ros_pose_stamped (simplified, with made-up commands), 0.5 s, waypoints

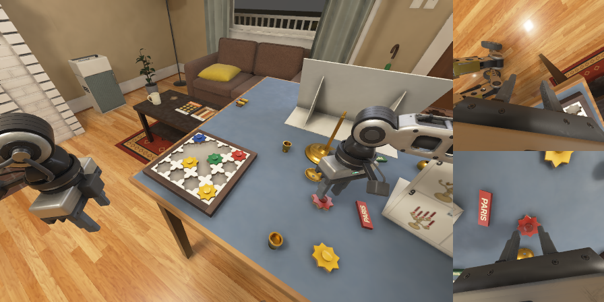R 335 -330 52, 0 0 -100, -4 100 0, 37. L 360 229 83, 0 0 -100, 100 -4 0, 50. Base. Camera 122 -15 442, 73 -13 -67, -18 -98 0
right_pose: {position: {x: 0.3354, y: -0.3302, z: 0.0522}, orientation: {x: -0.019, y: 1.000, z: 0.002, w: 0.001}}
right_gripper: {position: 0.0374}
left_pose: {position: {x: 0.3599, y: 0.2293, z: 0.0829}, orientation: {x: 0.720, y: 0.694, z: 0.001, w: 0.002}}
left_gripper: {position: 0.0502}
base: {forward: 0.0000, left: 0.0000, turn_left: 0.000}

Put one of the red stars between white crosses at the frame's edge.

right_pose: {position: {x: 0.3368, y: -0.3298, z: 0.0256}, orientation: {x: -0.018, y: 1.000, z: 0.002, w: 0.000}}
left_pose: {position: {x: 0.3599, y: 0.2290, z: 0.0830}, orientation: {x: 0.720, y: 0.694, z: 0.001, w: 0.002}}
